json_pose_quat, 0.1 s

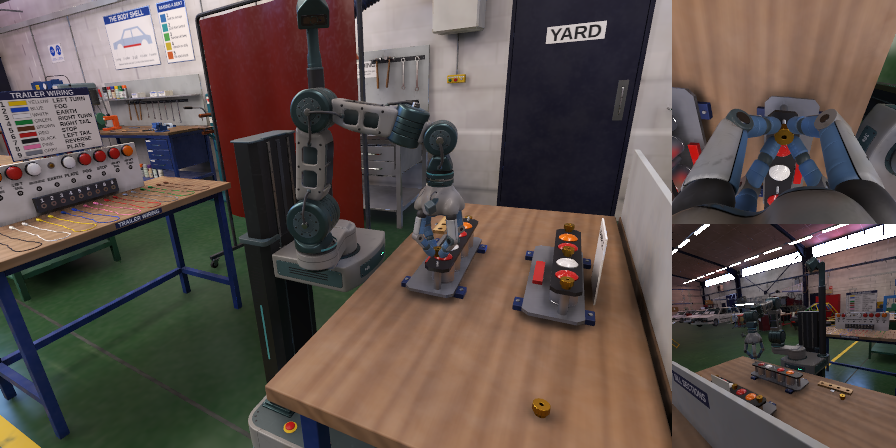R 404 -97 131, 0 0 -100, -76 65 0, 20, tips 0 -19 156, 19 0 156, 0 20 156, -20 0 156. Base. Camera 625 -943 524, -48 81 -35, 87 48 -7
{"arm": {"position": [0.404, -0.097, 0.131], "rotation": [0.000, -0.416, 0.909, 0.001], "gripper": 0.020, "thumb": [0.000, -0.019, 0.156], "index": [0.019, 0.000, 0.156], "middle": [0.000, 0.020, 0.156], "ring": [-0.020, 0.000, 0.156]}, "base": [0.000, 0.000, 0.000]}

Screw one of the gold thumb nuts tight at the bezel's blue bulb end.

{"arm": {"position": [0.404, -0.098, 0.118], "gripper": 0.005, "thumb": [0.000, -0.009, 0.151], "index": [0.001, 0.000, 0.146], "middle": [0.000, 0.000, 0.144], "ring": [-0.001, 0.000, 0.145]}}
